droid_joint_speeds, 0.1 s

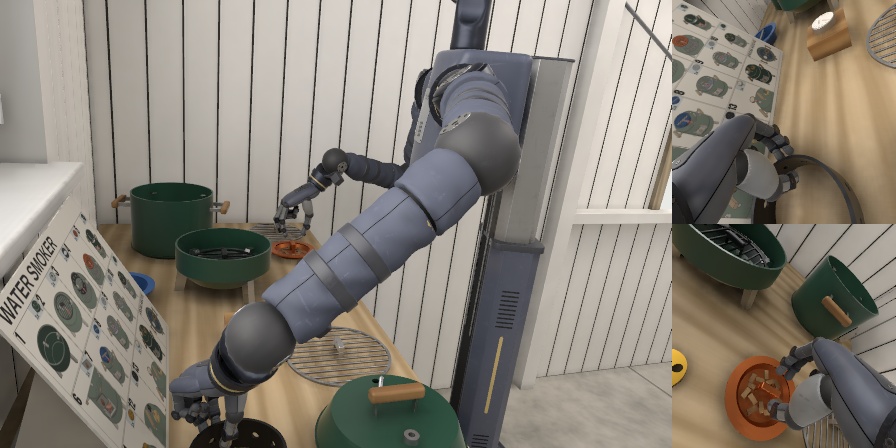R joints -1 38 -27 127 18 -71 25, 410 -173 816, 0 0 -100, 95 31 0, 35, tips 15 22 124, 23 72 126, 7 72 125, -10 40 66, -21 39 60. L joints 50 81 -92 63 156 -46 -100, 404 584 785, 0 0 -100, -74 67 0, 21, tips 15 -28 124, 24 -64 125, 6 -64 125, -10 -40 66, -21 -39 60. Torso joints 717. Base. Camera 255 1116 1251, 3 -95 -30, -99 -6 8

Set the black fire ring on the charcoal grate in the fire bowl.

[0.00, -0.01, -0.01, -0.01, -0.01, 0.01, 0.00, 0.64, 0.000, 0.000, 0.000, 0.000, 0.000, 0.000, 0.000, 0.000, 0.000, 0.000, 0.000, 0.000, 0.000, 0.000, 0.000, -0.36, -0.16, 0.29, -0.22, 0.08, -0.02, -0.13, 0.87, 0.000, -0.015, 0.000, 0.000, 0.017, 0.000, 0.000, 0.017, 0.000, 0.000, 0.000, 0.000, 0.000, 0.000, 0.000, 0.005, 0.000, 0.000, 0.00]
